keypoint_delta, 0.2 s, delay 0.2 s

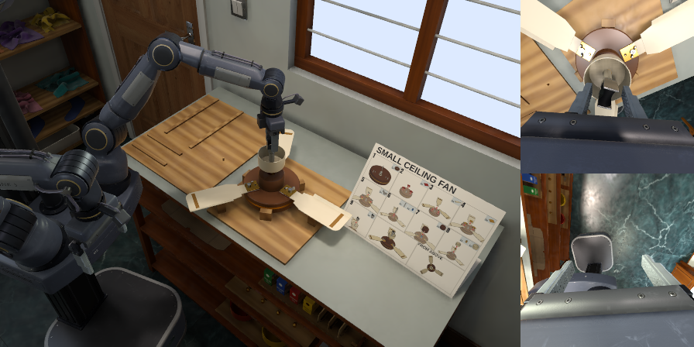R -345 801 603, 0 100 0, -39 0 -92, 110. L 29 944 1122, 0 100 -1, 28 -1 -96, 48. Base. Camera 1201, -1 69 72, 100 1 0

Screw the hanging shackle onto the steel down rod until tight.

R500500500500500500500500500 L501499500544501544453500454 B500500500
